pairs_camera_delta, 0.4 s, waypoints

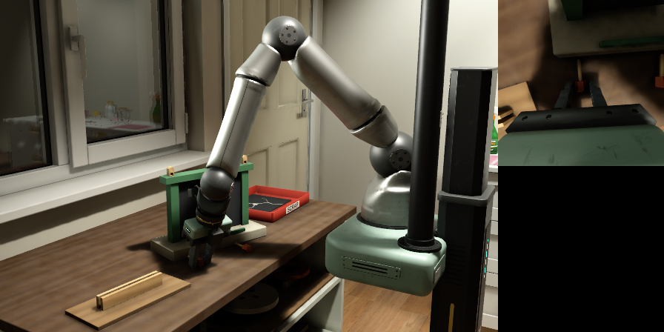R -120 231 1311, -22 86 46, 77 -14 62, 33. Camera 515, 0 -98 -21

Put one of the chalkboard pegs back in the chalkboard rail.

position x=+0 y=-8 z=-2 rotation rx=-0.5 ry=+0.5 rz=+0.2 grip=-33
